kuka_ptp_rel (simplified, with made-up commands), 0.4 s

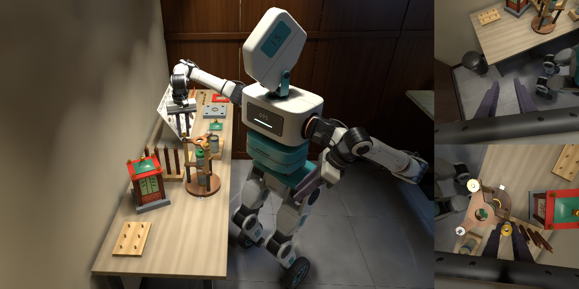R joints 129 61 -105 115 -66 99 -7, 375 -277 312, 0 0 -100, 87 -49 0, 24. L joints 111 91 -75 112 -59 97 -28, 361 349 368, 25 -43 -87, -86 -50 0, 36. Torso joints 339. Base. Camera 1027 742 1060, -53 -64 -56, -76 65 -3

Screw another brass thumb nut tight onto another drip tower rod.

R: PTP_REL {A1 -0.40, A2 0.44, A3 -0.07, A4 0.64, A5 -0.40, A6 -0.35, A7 0.15}
R: GRIP(9.9)
L: PTP_REL {A1 0.01, A2 -0.09, A3 0.01, A4 -0.02, A5 -0.01, A6 0.01, A7 0.08}
